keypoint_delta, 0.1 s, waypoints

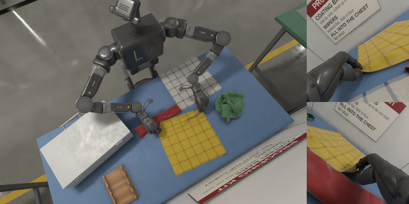R -42 1146 264, 32 90 -28, 57 -42 -70, 0, tips 16 43 122, 24 60 125, 6 54 123, -10 41 62, -21 39 56. L 251 1147 406, 14 90 -41, -41 43 80, 0, tips 16 -40 125, 24 -56 127, 6 -54 124, -10 -41 61, -22 -40 56. Base. Camera 2019, -6 92 38, 100 6 0

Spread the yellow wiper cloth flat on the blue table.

R500499501490507511509492487t499486503i500503500m501507502r500500500l500500503 L500499500493506514507491486t500510499i500491499m500489501r500500502l500500501 B500500500
